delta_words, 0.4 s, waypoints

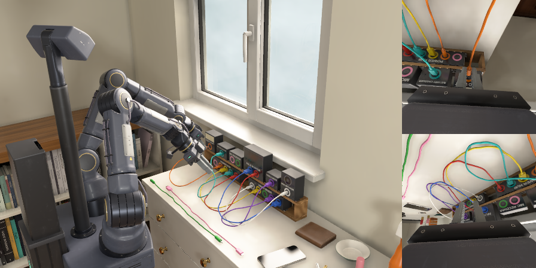R 2 782 1499, 64 77 -4, 11 -4 99, 21. L -24 810 1775, 46 84 29, -54 0 84, 10. Base. Camera 927, -2 39 92, 100 4 0

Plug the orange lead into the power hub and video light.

R right 11 up 3 near 131 tipaway 1 cw 25 tipleft 3 L right 1 down 2 away 1 tipaway 0 close 10 B500500500
